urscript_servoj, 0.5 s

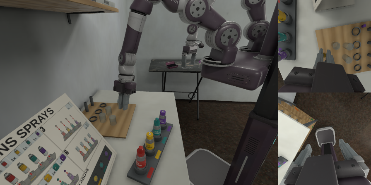R joints -29 20 22 114 0 25 29, 349 -28 1019, 0 0 -100, 0 -100 0, 94. L joints 52 53 -1 110 127 -17 -66, 280 550 929, -10 24 -97, 91 42 1, 12. Torso joints 805. Base. Camera -230 824 1284, 73 -53 -44, -60 -80 -3
servoj([-0.5041, 0.3426, 0.3817, 1.9856, 0.0009, 0.4331, 0.5033]) # right
rq_move(0) # right
servoj([0.9030, 0.9270, -0.0148, 1.9204, 2.2097, -0.2883, -1.1464]) # left
rq_move(221) # left
set_torso([0.805])
set_base([0.000, 0.000, 0.0000])

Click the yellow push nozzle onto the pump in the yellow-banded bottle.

servoj([-0.5037, 0.3278, 0.4162, 1.9638, 0.0004, 0.4350, 0.5033]) # right
servoj([1.2365, 0.6531, 0.2828, 2.0118, 1.1767, -0.1355, -0.6993]) # left
rq_move(237) # left
set_torso([0.807])
